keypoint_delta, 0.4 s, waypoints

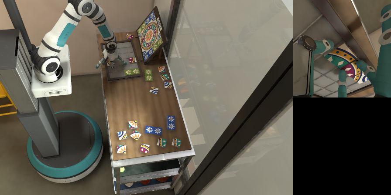R -128 1496 1271, -5 99 16, -23 -17 96, 63, tips 0 -39 146, 100 -32 140, 23 32 147, -22 32 147, -103 -33 138. Base. Camera 1539, 7 83 55, 100 -9 0

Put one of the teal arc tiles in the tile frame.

R501491499500501496498499505t500496500i500500500m499500500r500501500l500500500 B500500500
